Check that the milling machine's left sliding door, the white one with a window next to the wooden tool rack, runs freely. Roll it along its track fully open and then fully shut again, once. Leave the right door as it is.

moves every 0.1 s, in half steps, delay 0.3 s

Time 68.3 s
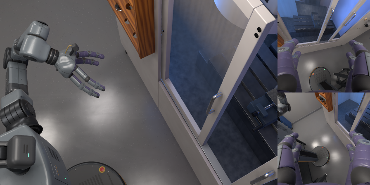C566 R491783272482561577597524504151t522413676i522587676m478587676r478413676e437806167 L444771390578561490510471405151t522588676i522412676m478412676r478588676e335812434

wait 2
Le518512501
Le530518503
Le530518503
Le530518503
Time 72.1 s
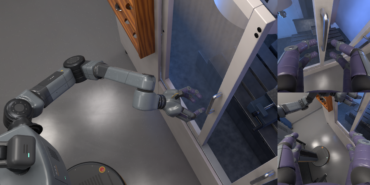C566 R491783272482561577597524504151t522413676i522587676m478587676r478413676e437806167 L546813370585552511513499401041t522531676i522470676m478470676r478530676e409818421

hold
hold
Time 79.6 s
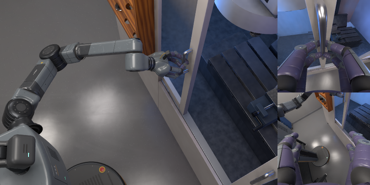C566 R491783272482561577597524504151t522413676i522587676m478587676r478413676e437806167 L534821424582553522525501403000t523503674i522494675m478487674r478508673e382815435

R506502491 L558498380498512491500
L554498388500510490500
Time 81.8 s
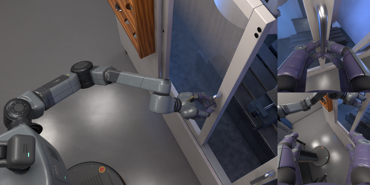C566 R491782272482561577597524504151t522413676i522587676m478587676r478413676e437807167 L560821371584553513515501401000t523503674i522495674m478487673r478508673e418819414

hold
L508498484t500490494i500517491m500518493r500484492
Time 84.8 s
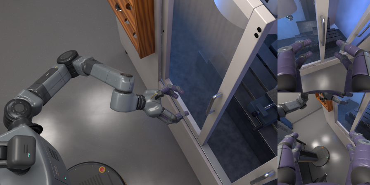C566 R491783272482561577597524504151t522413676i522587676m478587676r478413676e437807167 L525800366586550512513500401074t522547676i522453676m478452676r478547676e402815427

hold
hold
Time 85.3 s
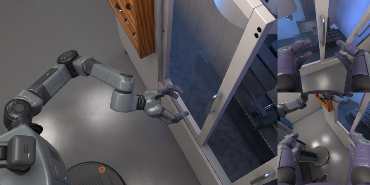C566 R491783272482561577597524504151t522413676i522587676m478587676r478413676e437807167 L525800366586550512513500401074t522547676i522453676m478452676r478547676e402815427

done
